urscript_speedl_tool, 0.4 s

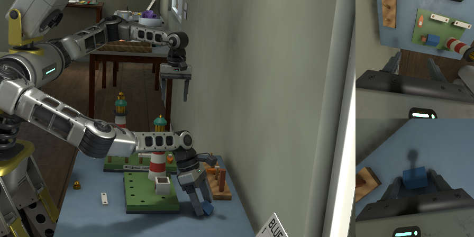R 122 704 1515, 40 91 -14, -33 0 -95, 78. L 17 481 1947, 0 100 0, -100 0 -5, 68. Base. Camera 728, 2 28 96, 100 -6 0

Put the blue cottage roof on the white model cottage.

speedl(in_tool([0.000, 0.001, -0.001, 0.02, 0.01, 0.00]), a=5) # right
rq_move(146) # right
speedl(in_tool([0.000, 0.000, 0.000, 0.00, 0.00, 0.00]), a=5) # left
rq_move(97) # left
set_base([0.000, 0.000, 0.000])
